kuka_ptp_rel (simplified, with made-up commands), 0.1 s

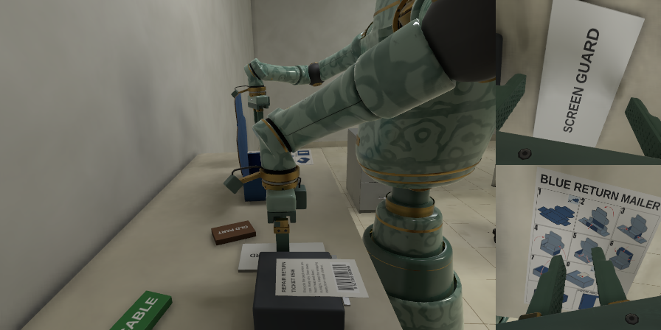R joints 66 47 -62 99 113 -122 59, 485 -265 139, 0 0 -100, 49 -87 0, 28. L joints 61 80 -88 119 89 -78 74, 331 383 34, 0 0 -100, 13 -99 0, 104. Torso joints 358. Base. Camera 270 866 349, 22 -93 -30, -97 -21 -7

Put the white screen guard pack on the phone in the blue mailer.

R: PTP_REL {A1 -0.01, A2 0.07, A3 0.01, A4 0.11, A5 0.01, A6 0.01, A7 0.03}
L: PTP_REL {A1 -0.68, A2 -0.64, A3 -0.25, A4 -0.62, A5 -1.04, A6 0.85, A7 0.07}
